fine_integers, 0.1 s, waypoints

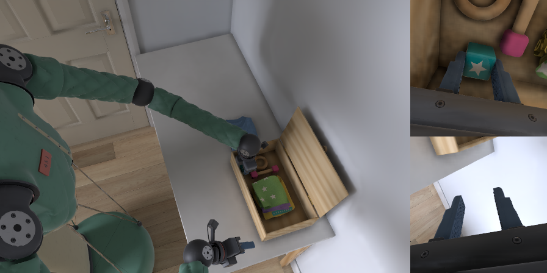R 642 -345 1027, 77 1 -64, 64 0 77, 40. L 793 13 822, 0 0 -100, 0 -100 0, 35. Base. Camera 451 -537 2155, 14 49 -86, 96 -29 -1
64230,-34534,102733,17024,17029,8031,4045,79346,1281,82242,-31400,-9,-46,3504,0,0,0

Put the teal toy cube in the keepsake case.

64231,-34532,102724,17023,17026,8037,4045,79355,1298,82244,-31396,-14,-44,4604,-2,-19,1
